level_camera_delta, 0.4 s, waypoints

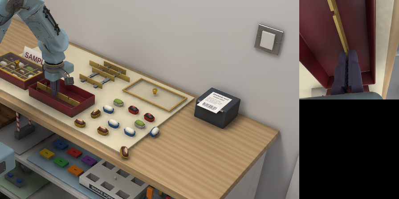R -262 917 1462, 0 100 0, -58 0 -81, 2. Camera 1850, 4 54 84, 100 -8 0

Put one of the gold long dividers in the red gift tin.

R499507500500500500498
